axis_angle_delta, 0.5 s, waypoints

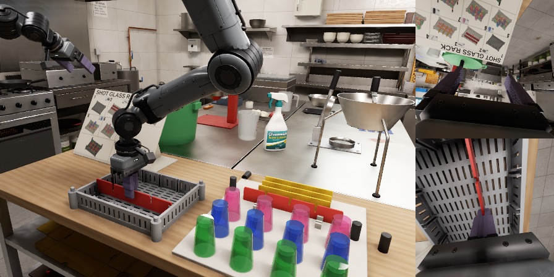R 188 -76 901, 0 0 -100, -100 9 0, 3. L 423 309 1216, 77 0 -64, 0 100 0, 94. Base. Camera -406 -550 1307, 88 36 -31, 38 -92 3

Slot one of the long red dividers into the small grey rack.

right position: 0.0 0.1 -1.1; rotation: -0.07 -0.99 0.07 0.3; gripper: 0.0
left position: 0.0 0.0 0.0
base: 0.0 0.0 0.0
